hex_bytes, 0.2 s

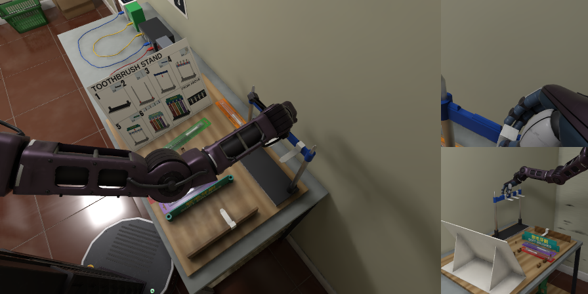R 137 597 463, -24 89 38, 83 -1 56, 16, tips 12 25 105, 20 53 105, 6 53 105, -9 36 47, -18 35 43. Base. Camera 893, -3 86 51, 100 4 0

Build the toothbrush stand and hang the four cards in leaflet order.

86B78E73A7887FC7C47F080577380180088B80080088C8008047FC8207FC7F3827800800800
